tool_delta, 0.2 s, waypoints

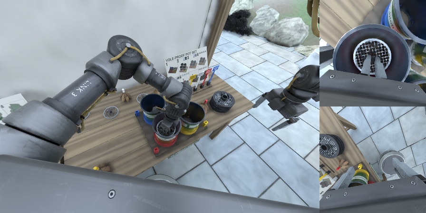R 465 435 273, 0 100 0, 20 0 -98, 110. L 39 608 314, -14 99 8, 53 1 85, 13. Base. Camera 750, 0 80 60, 100 0 0

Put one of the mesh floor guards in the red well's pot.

R500500500 L492500546499500500487 B500500500
